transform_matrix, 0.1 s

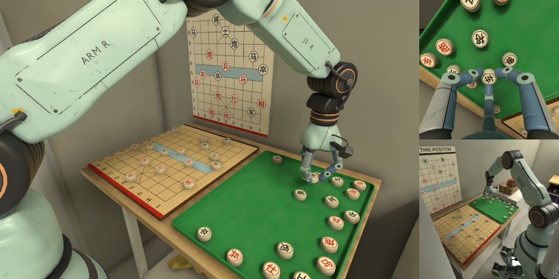R 476 -326 52, 0 1 -100, -21 98 1, 26, tips 0 -20 146, 18 10 146, -20 11 146. Base. Camera -104 -380 413, 76 49 -43, 52 -85 -4
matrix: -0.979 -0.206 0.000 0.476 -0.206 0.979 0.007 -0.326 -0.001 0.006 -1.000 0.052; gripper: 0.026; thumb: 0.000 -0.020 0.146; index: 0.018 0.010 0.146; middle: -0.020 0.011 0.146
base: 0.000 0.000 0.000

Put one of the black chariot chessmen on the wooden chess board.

matrix: -1.000 -0.025 0.002 0.464 -0.025 1.000 0.006 -0.305 -0.002 0.006 -1.000 0.058; gripper: 0.011; thumb: 0.000 -0.017 0.145; index: 0.013 0.007 0.144; middle: -0.015 0.009 0.144
